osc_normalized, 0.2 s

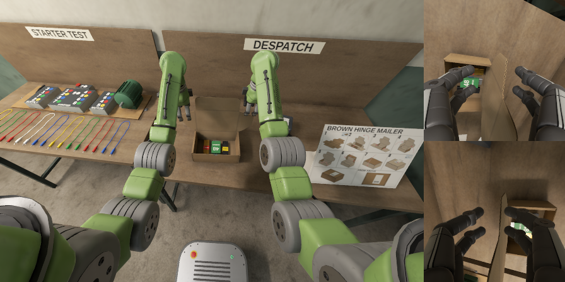R 702 -145 1047, 23 1 -97, -97 1 -23, 31, tips 18 -24 147, 18 24 147, -18 24 147, -18 -23 146. L 666 157 1047, 20 0 -98, 96 18 19, 63, tips 19 40 147, 18 -39 146, -18 -40 147, -18 40 147. Base. Camera 111 4 1559, 60 3 -80, 5 -100 0

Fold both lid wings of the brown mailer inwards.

[0.000, 0.000, 0.000, 0.000, 0.000, 0.000, 0.50, 0.000, 0.000, 0.000, 0.000, 0.000, 0.000, 0.000, 0.000, 0.000, 0.000, 0.000, 0.000, 0.164, 0.013, 0.016, 0.047, -0.023, -0.206, 0.00, 0.000, 0.000, 0.000, 0.000, 0.000, 0.000, 0.000, 0.000, 0.000, 0.000, 0.000, 0.000, 0.000, 0.000, 0.000]
